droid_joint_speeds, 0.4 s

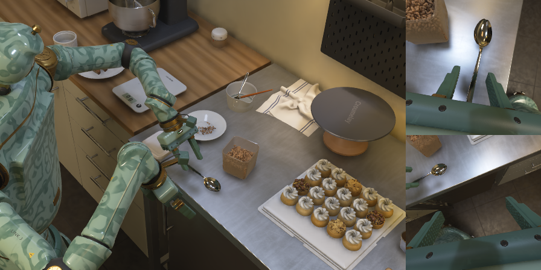R joints 89 41 -63 114 -139 105 0, 526 -124 164, 40 29 -87, 58 -81 0, 110. L joints 79 45 -76 115 -147 82 2, 536 131 38, 46 -28 -84, -67 -73 -13, 47. Torso joints 292. Camera 639 -1011 1195, -5 74 -68, 100 8 2

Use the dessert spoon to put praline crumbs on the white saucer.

[0.00, 0.00, 0.00, 0.00, 0.00, 0.00, 0.00, 0.00, 0.24, 0.30, 0.18, 0.16, 0.28, 0.43, 0.12, 0.42, 0.000]
